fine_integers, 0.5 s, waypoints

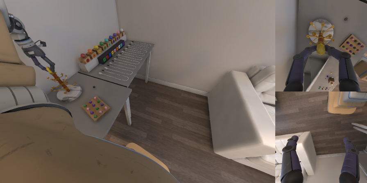R 340 -375 302, 0 0 -100, 0 100 0, 126, tips 0 -74 146, 0 74 147. L 195 751 236, 0 0 -100, 48 -88 0, 15, tips 0 15 145, 0 -16 146. Base. Head 32 50. Camera 87 42 586, 54 34 -77, 53 -85 0
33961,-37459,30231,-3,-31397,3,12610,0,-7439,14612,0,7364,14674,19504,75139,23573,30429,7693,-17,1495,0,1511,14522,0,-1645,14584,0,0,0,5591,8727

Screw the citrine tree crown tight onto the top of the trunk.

33979,-37445,30232,-4,-31401,-16,12610,0,-7436,14613,0,7360,14675,19389,75143,23589,25596,18250,-5,25,0,-1367,12875,0,2557,11833,-1,1,-3,5572,8732
